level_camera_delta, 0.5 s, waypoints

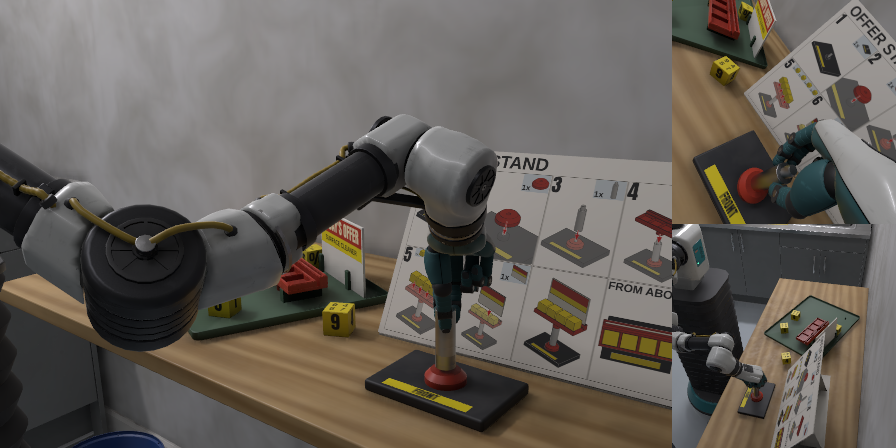R 122 321 789, 0 100 -1, 22 1 97, 17, tips 15 31 124, 24 63 125, 6 62 125, -10 40 63, -21 39 57. Base. Camera 424, -1 25 97, 100 4 0

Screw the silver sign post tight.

R499500501501609500485t502516495i498491497m500491496r500501495l500501496 B500500500
